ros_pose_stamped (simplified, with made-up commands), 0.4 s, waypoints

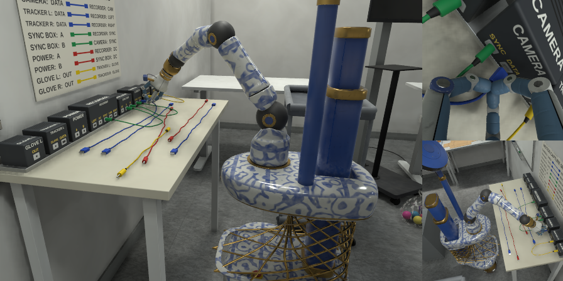R 638 -265 830, 62 -1 -78, 31 -91 26, 1, tips 0 -10 133, 5 3 131, -8 5 133. Base. Camera 74 1070 1156, 18 -92 -35, -98 -19 1
pose: {position: {x: 0.6383, y: -0.2646, z: 0.8305}, orientation: {x: 0.924, y: 0.196, z: 0.320, w: 0.074}}
gripper: {position: 0.0008}
thumb: {thumb_x: 0.0000, thumb_y: -0.0101, thumb_z: 0.1331}
index: {index_x: 0.0054, index_y: 0.0025, index_z: 0.1307}
middle: {middle_x: -0.0075, middle_y: 0.0050, middle_z: 0.1335}
base: {forward: 0.0000, left: 0.0000, turn_left: 0.000}

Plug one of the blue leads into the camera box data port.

pose: {position: {x: 0.6469, y: -0.2633, z: 0.8319}, orientation: {x: 0.907, y: 0.192, z: 0.365, w: 0.088}}
gripper: {position: 0.0003}
thumb: {thumb_x: 0.0000, thumb_y: -0.0021, thumb_z: 0.1281}
index: {index_x: -0.0010, index_y: -0.0005, index_z: 0.1262}
middle: {middle_x: 0.0034, middle_y: -0.0020, middle_z: 0.1254}
base: {forward: -0.0001, left: 0.0000, turn_left: 0.000}
